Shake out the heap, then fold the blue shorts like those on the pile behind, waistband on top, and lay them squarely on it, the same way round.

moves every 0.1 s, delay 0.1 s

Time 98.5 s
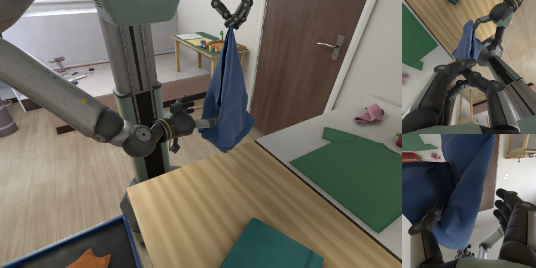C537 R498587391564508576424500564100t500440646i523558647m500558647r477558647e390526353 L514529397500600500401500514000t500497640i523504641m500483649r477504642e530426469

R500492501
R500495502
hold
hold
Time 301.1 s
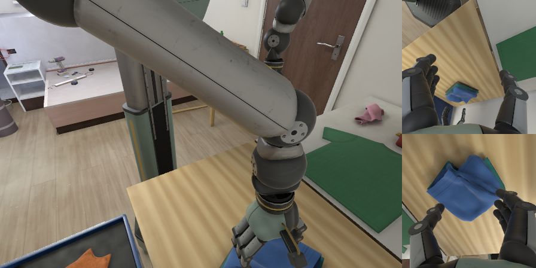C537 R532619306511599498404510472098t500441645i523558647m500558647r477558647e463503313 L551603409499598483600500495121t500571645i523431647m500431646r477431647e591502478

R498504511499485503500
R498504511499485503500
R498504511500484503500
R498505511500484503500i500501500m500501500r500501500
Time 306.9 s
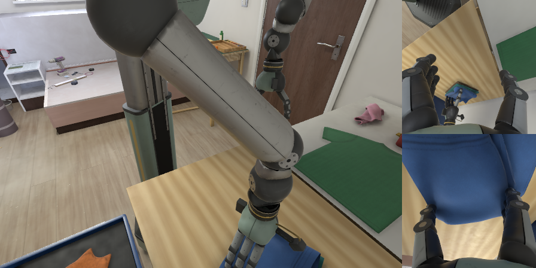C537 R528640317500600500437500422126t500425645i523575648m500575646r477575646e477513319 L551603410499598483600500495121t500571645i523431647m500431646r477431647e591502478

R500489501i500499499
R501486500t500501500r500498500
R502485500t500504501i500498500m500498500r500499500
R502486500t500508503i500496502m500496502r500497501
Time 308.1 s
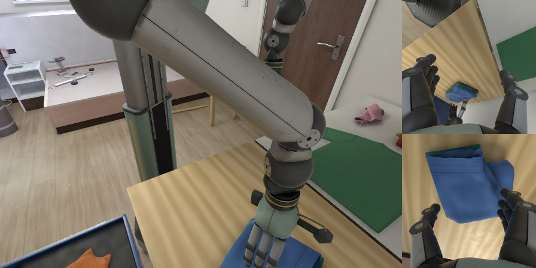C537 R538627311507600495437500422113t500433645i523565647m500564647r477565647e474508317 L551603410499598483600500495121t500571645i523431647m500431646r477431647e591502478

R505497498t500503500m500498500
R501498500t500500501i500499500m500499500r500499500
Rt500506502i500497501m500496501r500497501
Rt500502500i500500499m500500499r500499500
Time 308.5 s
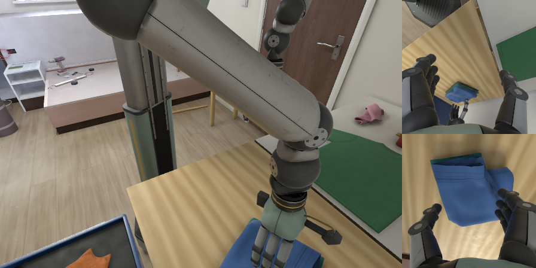C537 R540627310508600494437501422107t500435645i523561647m500561647r477561647e475508318 L551603410499598483600500495121t500571645i523431647m500431646r477431647e591502478

R500499501t500503500i500499500m500499500r500499500
R502499500t500499499
R506499499499500499500t500502499i500498500m500498500r500498499
R509499497t500501500i500499500m500499500r500500499
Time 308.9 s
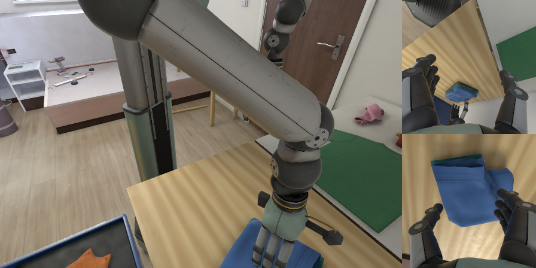C537 R541627310508599494437501422103t500438645i523560647m500559647r477559647e476508318 L551603410499598483600500495121t500571645i523431647m500431646r477431647e591502478

R512500496t500507501i500496501m500496501r500497501
R514501495t500502500i500498500m500498500r500498500
R514501495499500499500t500505499i500496500m500496500r500495500
R512501495t500502499m500496499
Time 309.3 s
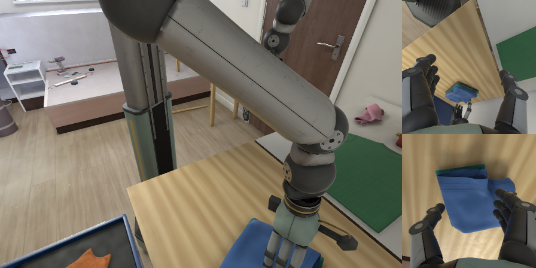C537 R546627308509599494437501422096t500442646i523556647m500556647r477556647e480509320 L551603410499598483600500495121t500571645i523431647m500431646r477431647e591502478

R511502496499500499500t500504500i500495500m500495500r500495500
R510503496t500506500m500495500r500495500
R508503497499500499500t500509500i500495500m500495500r500494500
R505503498t500509500i500493500m500495500r500495500
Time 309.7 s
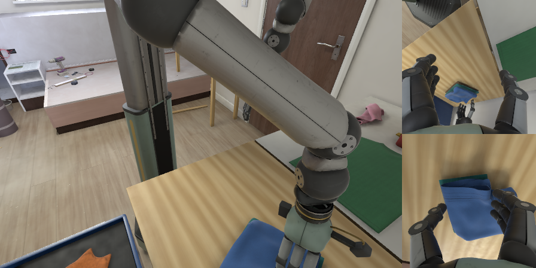C537 R552629305510599493437501422085t500447645i523552647m500550647r477551647e485511323 L551603410499598483600500495121t500571645i523431647m500431646r477431647e591502478

R503504500499500499500t500508500i500496500m500495500r500495500
R501505500i500496500m500495500r500495500
R500506500t500499500i500495500m500495500r500495500
R500507501t500499500
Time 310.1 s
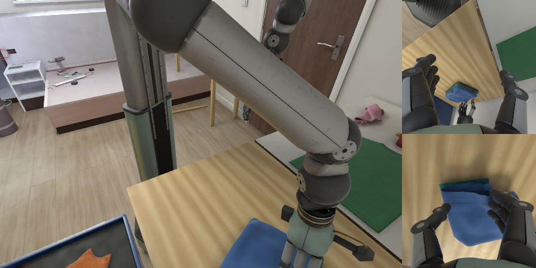C537 R553631304511599492437501422072t500455645i523546647m500544647r477545646e487513325 L551603410499598483600500495121t500571645i523431647m500431646r477431647e591502478

R500508501t500501500
R499510501t500503500i500498500
R499511501i500498500m500497500r500497500
R499510500t500500499i500499500m500499500r500499500
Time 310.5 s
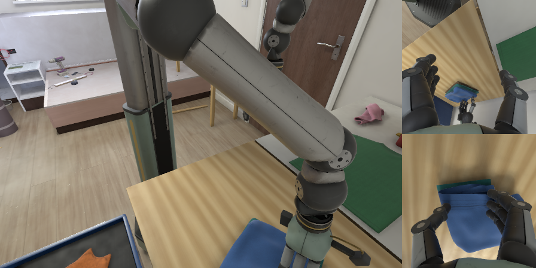C537 R553636304511599492437501422069t500455645i523542647m500542647r477542647e488516327 L551603410499598483600500495121t500571645i523431647m500431646r477431647e591502478

R499510501t500501500
R499508502t500505500i500497500m500497500r500497500
R499505501t500507500i500496500r500496500
Rt500505500i500498500m500498500r500498500
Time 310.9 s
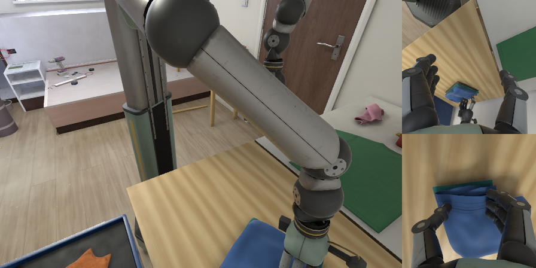C537 R553640304511599491437500422065t500458645i523540647m500540647r477541646e490520329 L551603410499598483600500495121t500571645i523431647m500431646r477431647e591502478

Rt500499500i500502500m500501500r500501501
Rt500495500i500504500m500503500r500502501
Rm500503500r500502501
Rm500503500r500502500
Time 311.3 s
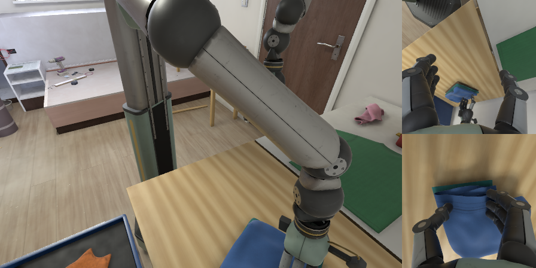C537 R553640304511599491437500422065t500458645i523541647m500541646r477541646e490520330 L551603410499598483600500495121t500571645i523431647m500431646r477431647e591502478

hold
Rt500498500r500502501
Rt500498500m500502501r500502501
Rt500498500
hold
Rm500502500
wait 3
R498499501m500501500r500501501
R498494501t500501500i500499500m500499500r500500501
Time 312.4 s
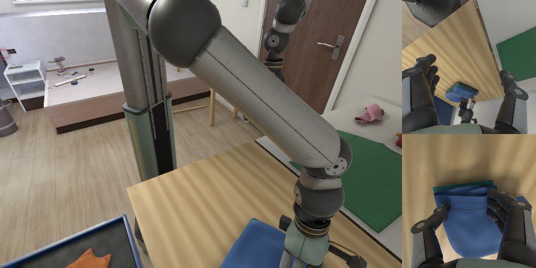C537 R554640304511599491437500422070t500455645i523543647m500543647r477543646e491520330 L551603410499598483600500495121t500571645i523431647m500431646r477431647e591502478

R498489501t500503500i500498500r500498500
R498484501t500507500i500497500m500496500r500496500
R498481501t500510499i500495499m500495499r500495499
R498483503t500511499i500494500m500494500r500494500
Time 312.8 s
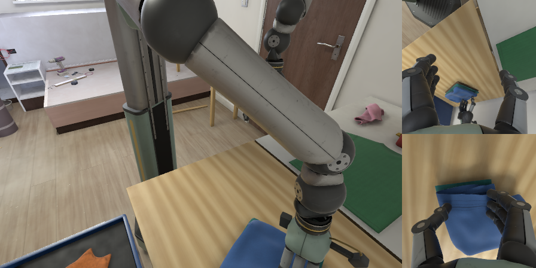C537 R553636304511599492437500422067t500458645i523541647m500542647r477541647e488517327 L552603409499598483600500495121t500571645i523431647m500431646r477431647e591502478

R495486505501500501500t500511498i500493499m500493499r500492499
R490489509502500502500t500499500i500499500m500499500r500499500
R481491514502500502500t500500501i500499500m500499500r500499500
R474493519502500503500t500498501i500499500m500499500r500499500
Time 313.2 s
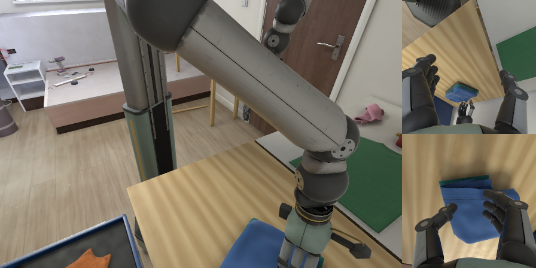C537 R551630306510599493437501422050t500468644i523535646m500535646r477534646e485512324 L551603410499598483600500495121t500571645i523431647m500431646r477431647e591502478

R471495521502500503500i500500501m500500501r500500501
R472496521502500503500t500504499i500498500m500498500r500498500
R474500520503500503500t500501500i500499500m500499500r500499500
R477502519503500504500t500504500i500495500m500496500r500495500
